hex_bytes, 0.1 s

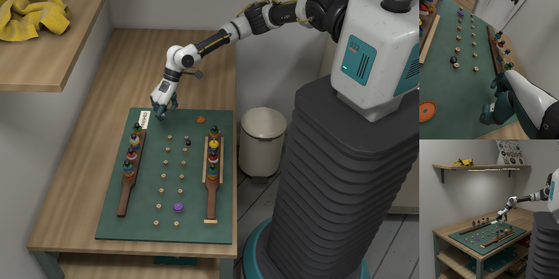R -153 1004 1119, 0 100 -1, -55 0 -83, 25, tips 17 19 106, 17 75 107, 7 44 74, -10 40 66, -22 39 59. Base. Camera 1048, 0 71 70, 100 0 0

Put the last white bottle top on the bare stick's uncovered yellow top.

77A7ED81F800800800BD9800800800800800800800800800800800800800800800800800800
